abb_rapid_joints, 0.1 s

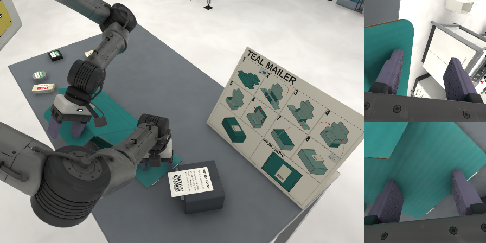R joints 62 18 -108 84 63 -62 -14, 449 -51 15, 0 1 -100, 100 2 0, 70. L joints 44 24 -90 124 68 -66 50, 194 -45 156, -43 -45 -78, -54 -56 62, 59. Torso joints 570. Base. Camera 549 -547 751, -3 68 -73, 100 4 0
T_ROB_R: MoveAbsJ [62.1,17.9,-108.2,84.0,63.4,-62.5,-14.3], vmax, fine, tool0;
T_ROB_R: g_MoveTo 69.8;
T_ROB_L: MoveAbsJ [44.2,24.2,-90.3,124.2,68.4,-66.5,49.6], vmax, fine, tool0;
T_ROB_L: g_MoveTo 58.9;
Set_torso [570.5];
Set_base [0.0,0.0,0.0];

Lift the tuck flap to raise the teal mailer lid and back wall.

T_ROB_R: MoveAbsJ [61.5,17.8,-108.5,83.4,62.9,-62.0,-14.5], vmax, fine, tool0;
T_ROB_R: g_MoveTo 69.9;
T_ROB_L: MoveAbsJ [48.5,27.6,-86.7,128.1,74.6,-69.1,49.7], vmax, fine, tool0;
T_ROB_L: g_MoveTo 59.9;
Set_base [0.1,0.1,0.0];
